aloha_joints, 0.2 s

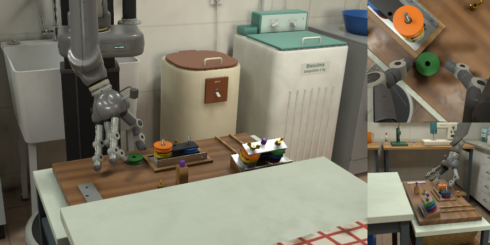R joints 6 41 1 121 -81 -28 133, 589 77 860, 32 40 -86, 78 -63 0, 62, tips 0 -43 176, 30 125 157, 0 41 178, -30 123 159. Torso joints 809. Camera 1827 -81 1439, -90 22 -37, 23 97 3
[0.100, 0.718, 0.025, 2.117, -1.414, -0.490, 2.324, 0.40, 0.000, -0.043, 0.176, 0.030, 0.125, 0.157, 0.000, 0.041, 0.178, -0.030, 0.123, 0.159, 0.809]

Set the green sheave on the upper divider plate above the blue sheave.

[0.105, 0.749, 0.030, 2.110, -1.359, -0.487, 2.260, 0.28, 0.000, -0.036, 0.176, 0.030, 0.125, 0.157, 0.000, 0.033, 0.178, -0.030, 0.125, 0.157, 0.809]
